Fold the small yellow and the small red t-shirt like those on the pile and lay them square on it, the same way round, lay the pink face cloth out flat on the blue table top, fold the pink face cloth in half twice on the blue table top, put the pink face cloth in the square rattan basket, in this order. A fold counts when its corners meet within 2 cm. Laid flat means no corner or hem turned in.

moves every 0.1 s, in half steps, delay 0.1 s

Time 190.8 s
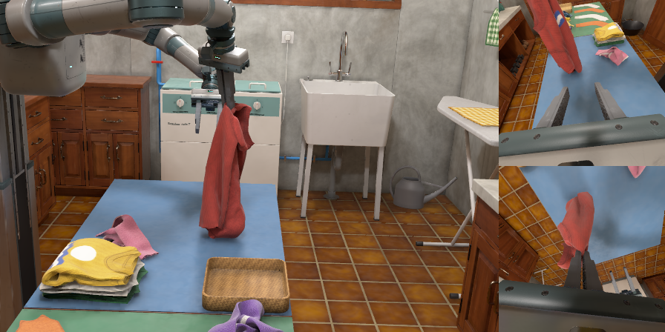C517 R490579639510593536413490548005e456508534 L471616708500557418400500500056e408543811

R482408538517462488500
R482408538517462488500
R480408538517462488500
R480408538517462488500e501486506
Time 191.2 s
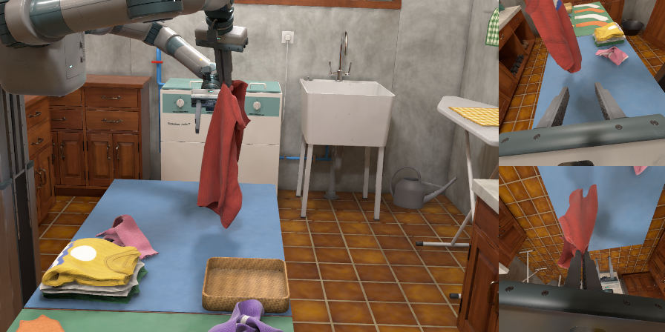C517 R487565645507588546404493528005e455506533 L471616708500557418400500500056e408543810

R480408536517462488500
R481418532515466488500
R484430526513470491500
R488448519509478493500
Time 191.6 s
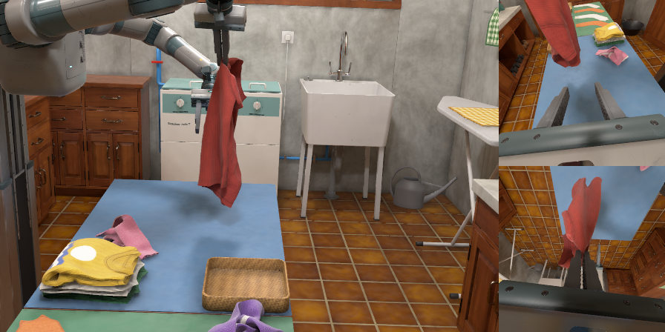C517 R484551651503584554400498509005e455503534 L470616708500557418400500500056e408543810

R489464513506484495500
R492480505504492498500
hold
hold
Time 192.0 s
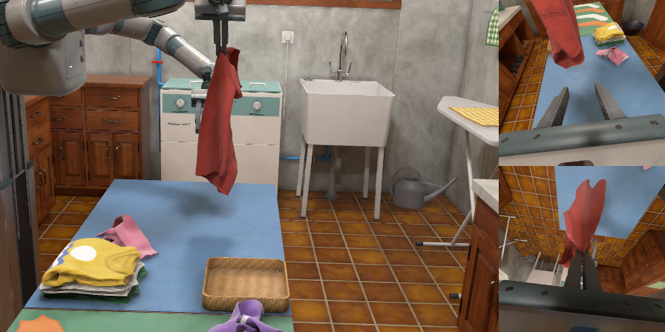C517 R483546653500582557400500500005e456503535 L471616708500557418400500500056e408543810

hold
R498498498
hold
hold
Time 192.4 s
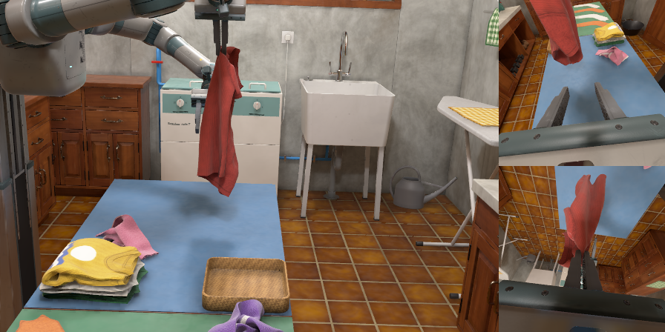C517 R483546653500582557400500500005e456503535 L471616708500557418400500500056e408543810

hold
hold
hold
hold
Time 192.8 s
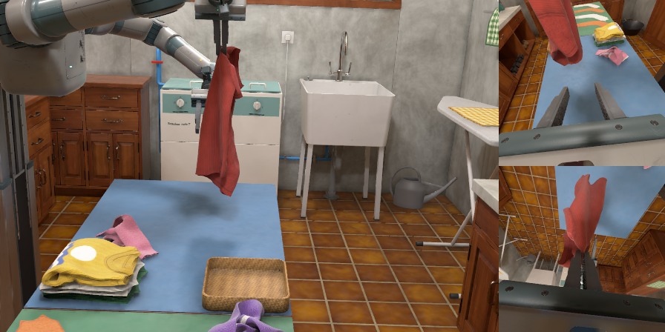C517 R483546653500582557400500500005e456503535 L471616708500557418400500500056e408543811

hold
hold
hold
hold
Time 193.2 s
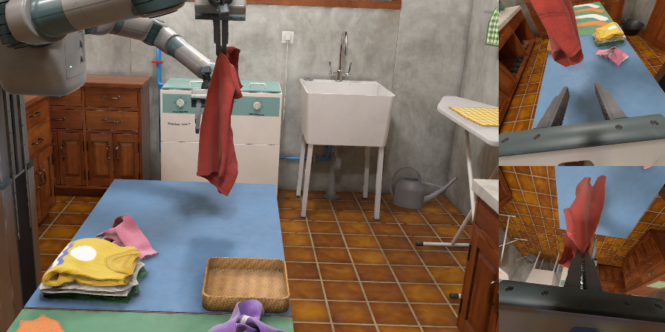C517 R483546653500582557400500500005e456503535 L471616708500557418400500500056e408543811

hold
hold
hold
hold
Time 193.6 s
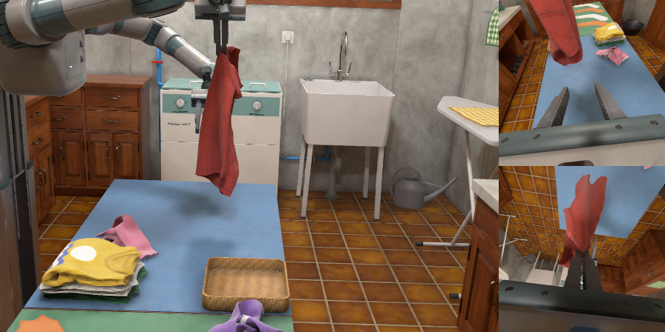C517 R483546653500582557400500500005e456503535 L471616708500557418400500500056e408543811

hold
hold
hold
hold
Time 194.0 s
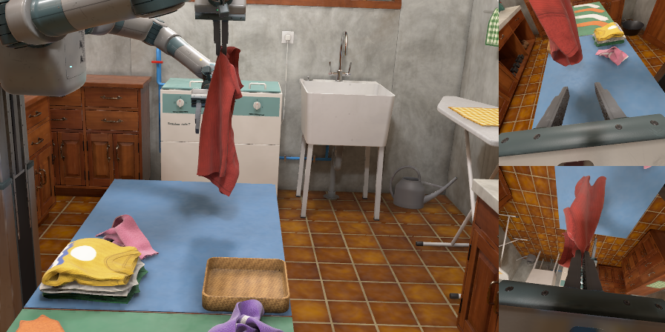C517 R483546653500582557400500500005e456503535 L471616708500557418400500500056e408543810

hold
hold
hold
hold
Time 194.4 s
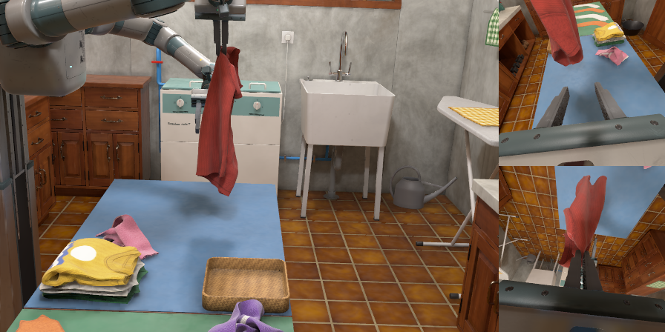C517 R483546653500582557400500500005e456503535 L471616708500557418400500500056e408543810

L501492494496500498500
L505486489492500499500
L512472481482500500500
L521458472472500499500
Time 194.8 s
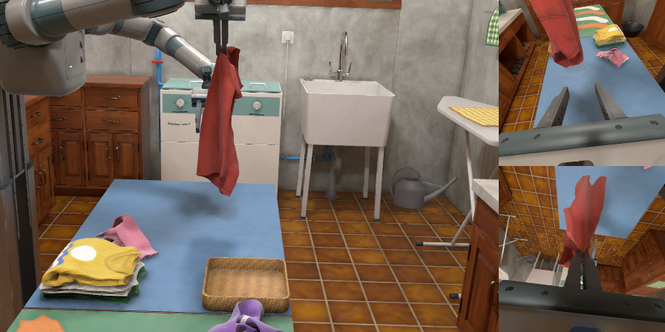C517 R483546653500582557400500500005e456503535 L471615707500555416400500500056e408543810

L530446463464500500500
L536436456456500498500
L538430454452500499500
L538428454450500499500
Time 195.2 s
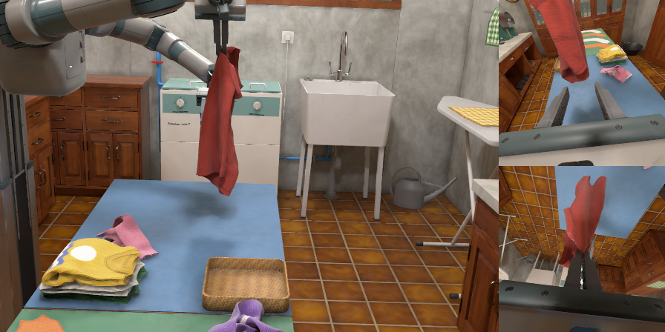C517 R483546653500582557400500500005e456503535 L476607702500538407400500500056e410548809

L534434460456500500500
L529444467462500500500
L521458474472498499500
L514470482480498500500
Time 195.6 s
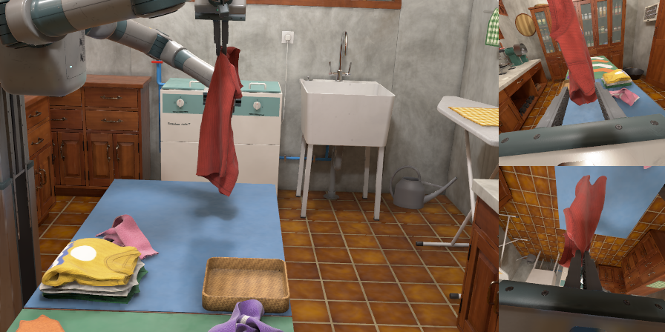C517 R483546653500582557400500500005e456503535 L481597696500515401400500500056e413556805

hold
L501490494
hold
hold
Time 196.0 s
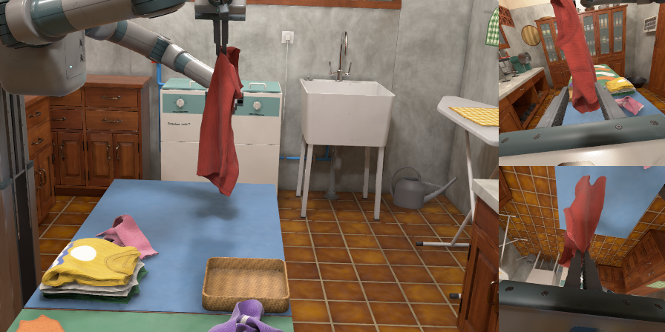C517 R483546653500582557400500500005e456503535 L483595694500509400400500500056e414559803

hold
R496498498500496498500
R496498498500494496500 L498496496500502498500
R496498498499486492500 L497496494500504498500
R498498498497480488500 L497494492500506500500
R498498498496474484500 L499494488500508500500
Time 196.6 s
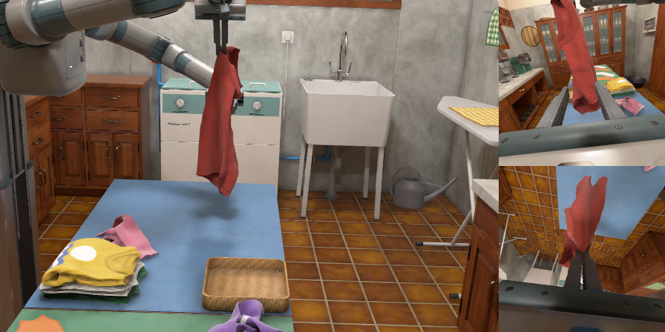C517 R483546653500582557400502497005e456503535 L483594694500508400400500500056e415559803

R496498498496470482500 L499494488500508500497
R496498498496466482500 L499494486500510500500
R496498498496466480500 L497494486500510500500
R496498496496464480500 L497492486500510500500e527496485
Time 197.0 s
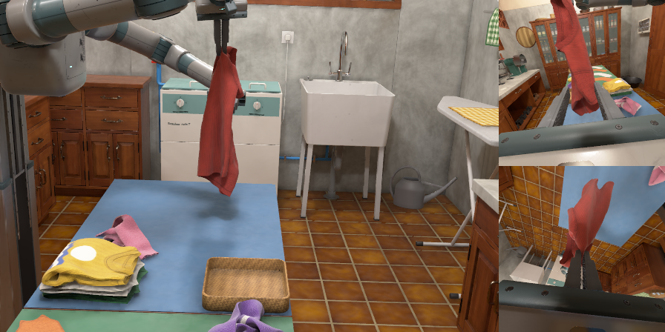C517 R483546653499583555402510482005e457504537 L483594693495508400400500505053e417559801

R496498496496464480500 L497492488500510500500
R498498496496464480500 L497492488500510500500
R498498498496466478500 L497492488500510500497
R498498498496466478500 L497492486500510500500
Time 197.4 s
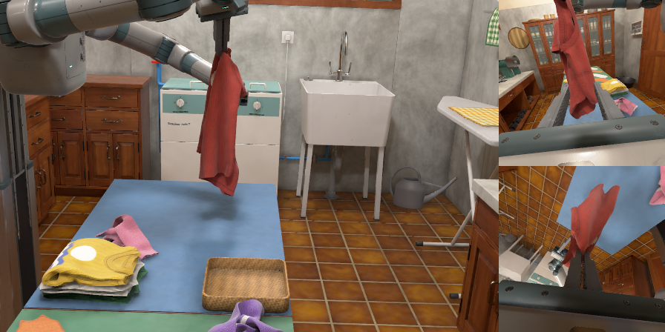C517 R483546653497585553409520463005e458505538 L483593691490508401401500510053e421559799

R496498498494466479500e508496515 L497492486502510500496
R496498498494464481500 L499494486502510500500
R496498498494464481500 L499492488500510500500
R498498496496464480500 L499492488500510500500
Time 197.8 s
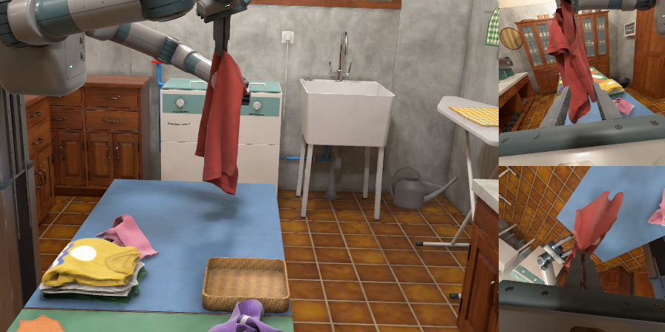C517 R483546653497587550421528446005e459504540 L483592689484509402401500516049e424559797

R498498498496466478500 L497492488500510500500
R498498498496466478500 L497492486500510500497
R496498498496466480500 L497492486500508498500
R498498498496464480500 L497492486500508498500
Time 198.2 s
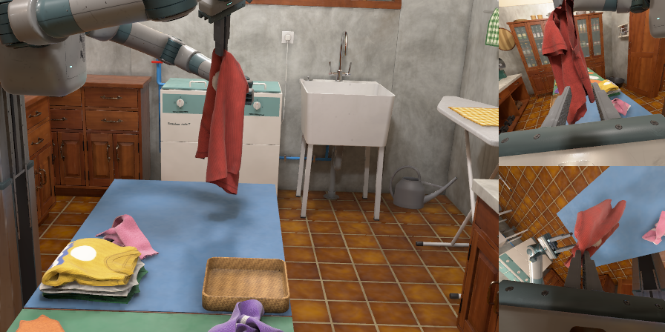C517 R483546653497588547436535432005e460504542 L483591688479508403402500521046e427559795

R498498498496464480500 L499492488500510500500
R498498496496464478500 L499492488500510500500
R498498496496466480500e505498512 L499492488500510500500
R498498498496470482500 L497494488500508500500
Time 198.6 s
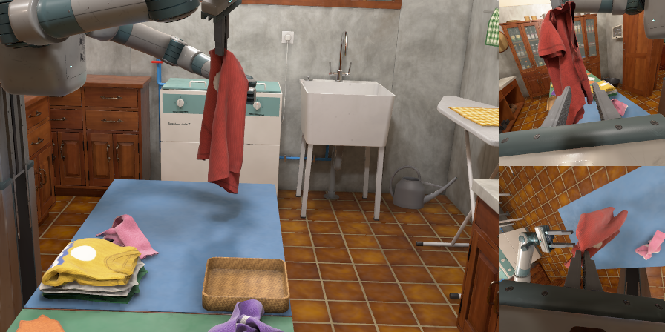C517 R483546653498589545455539420005e461505544 L483590686474508404403500526046e430560793

R498498498496474484500 L495494490500508500500
R498498498497482488500 L497496492
R498498498497488492500 L497496494
R498498498500492496500
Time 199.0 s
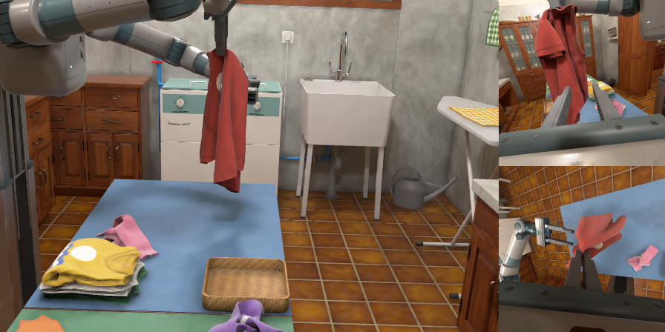C517 R483546653500590543471541413005e462504545 L483590685470508405405500530046e433560791

hold
hold
hold
hold
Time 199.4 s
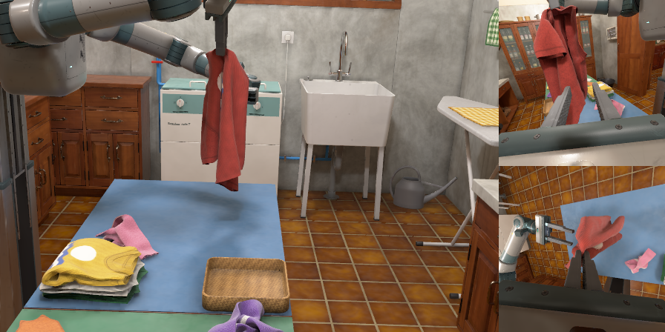C517 R483546653500591542474541412005e462504545 L483590684470508405405500531046e433560791

hold
hold
hold
hold
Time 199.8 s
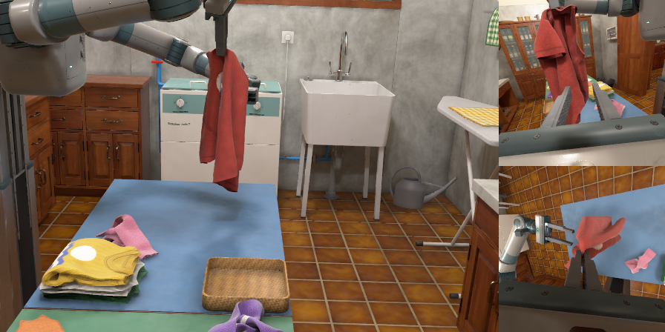C517 R483546653500591542474541412005e462505545 L483590684470508405405500531046e433560791

hold
hold
hold
hold
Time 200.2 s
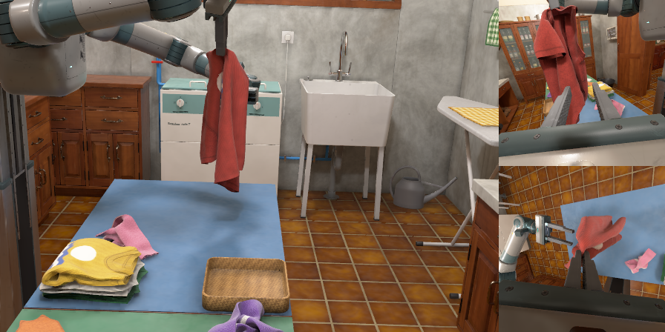C517 R483546653500591542474541412005e462505545 L483590684470508405405500531046e433560791

hold
hold
hold
hold
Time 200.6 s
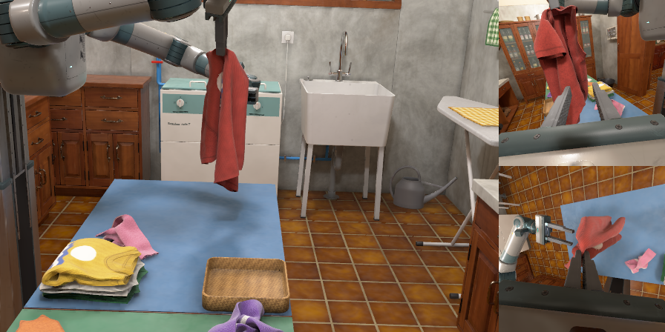C517 R483546653500591542474541412005e462505545 L483590684470508405405500530046e433560791

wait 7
L495498494
L491498489
L484498478
L477498468
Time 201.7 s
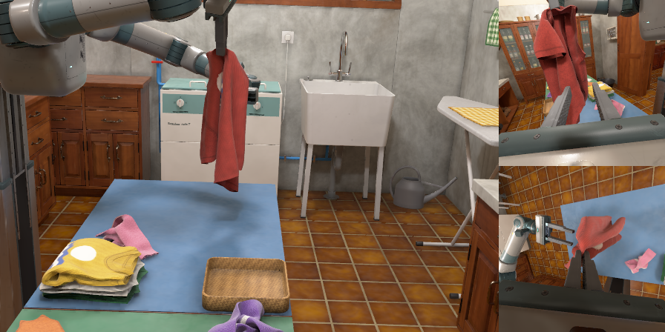C517 R483546653500591542474541412005e462505545 L483590684470508405405500531046e433560791

L470498459
L463498451
L462500445e507504491
L464502441
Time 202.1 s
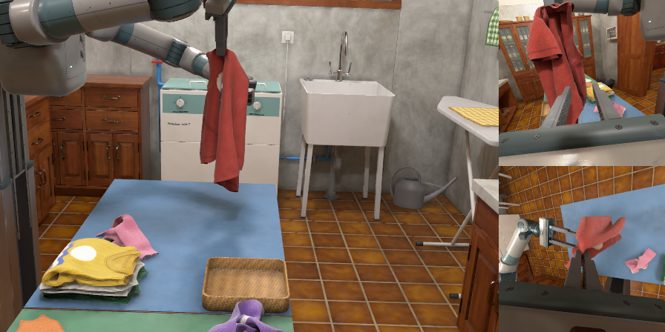C517 R483546653500591542474541412005e462505545 L479589678470508405405500531046e433561790

L470502439
L472504439
L476502444
L481502454
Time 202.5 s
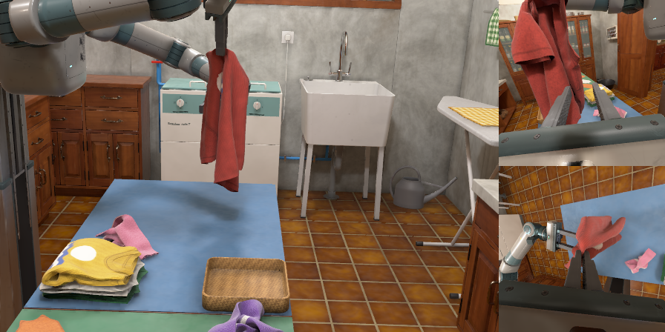C517 R483546653500591542474541412005e462504545 L474590669470508405405500531046e434562789

L486500465
L490500477
hold
L495498492
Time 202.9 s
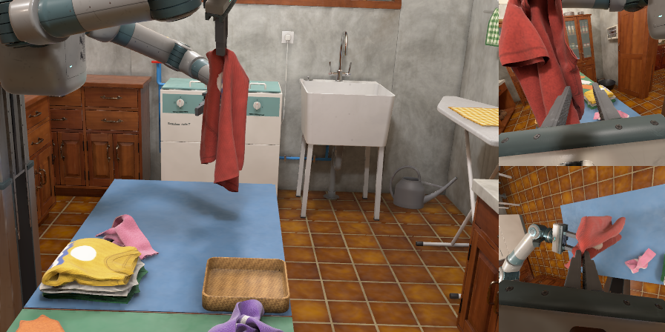C517 R483546653500591542474541412005e462504545 L472591663470508405405500531046e435564787

hold
hold
L498498498
hold
hold
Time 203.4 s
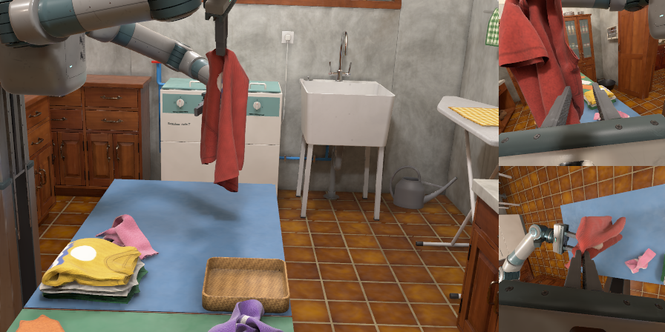C517 R483546653500591542474541412005e462504545 L472591662470508405405500531046e435564786

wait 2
L496500496
L493500491
L490502481
L485504473
L482506466
L480506460
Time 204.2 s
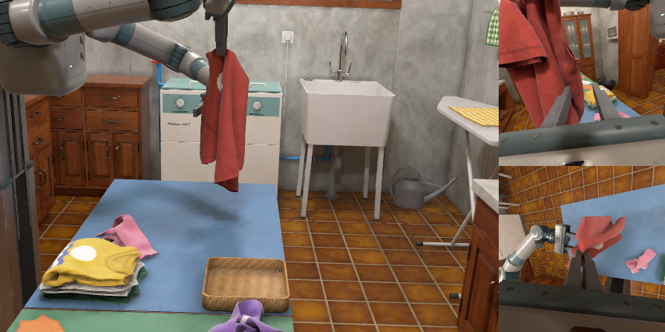C517 R483546653500591542474541412005e462504545 L471591661470508405405500530046e436564786

L482506462
L482506466
L485504475
L488502483
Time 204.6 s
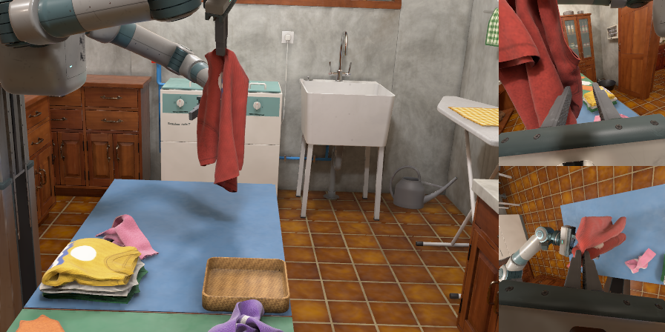C517 R483546653500591542474541412005e462504545 L468592654470508405405500531046e437567783

hold
L495500494
hold
hold
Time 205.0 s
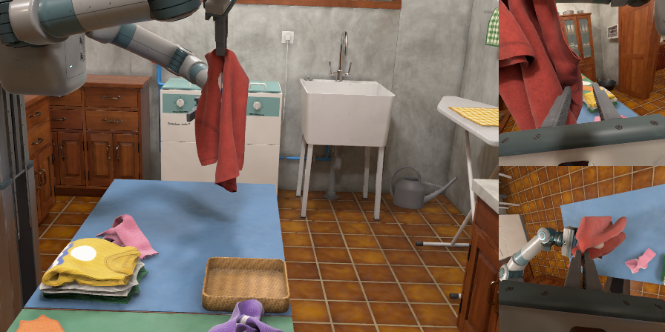C517 R483546653500591542474541412005e462504545 L467593653470508405405500530046e437567783

hold
hold
hold
hold
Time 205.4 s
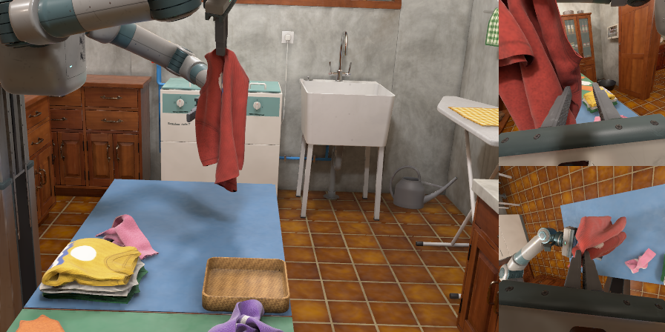C517 R483546653500591542474541412005e462504545 L467593652470508405405500530046e437567782

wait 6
L498498498502502500500
L498498500502506500500
L500498500500510500500e522492484
L500498500500514500500e528494475
L500498502500520500500
